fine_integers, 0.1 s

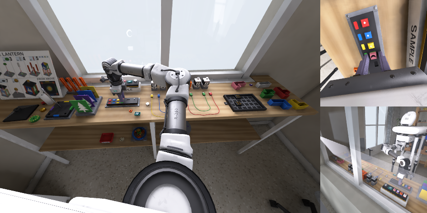R 717 339 40, -1 0 -100, 98 21 -1, 29. Base. Camera 248 12 525, 66 10 -74, 16 -99 0
71671,33874,3975,-19712,-24328,48,2856,0,0,0

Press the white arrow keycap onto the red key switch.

71658,33861,4051,-19711,-24326,40,2856,0,-3,-1
